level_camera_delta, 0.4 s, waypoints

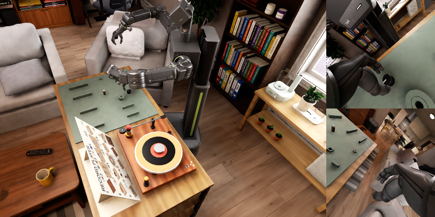R -301 886 1530, 0 100 0, -92 0 -38, 31, tips 13 18 105, 20 61 105, 6 61 106, -8 34 56, -18 32 50. L -182 1018 1147, 0 100 0, -86 0 -52, 42, tips 13 -12 104, 20 -67 105, 5 -66 106, -8 -34 55, -17 -33 50. Base. Camera 1067, 4 73 69, 100 -6 0

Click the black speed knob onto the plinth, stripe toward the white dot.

R500500500500500500499t500500500m500500500l500500499 L500520499500500500501t500500500i500500500m500500500r500500500l500500500 B500500500
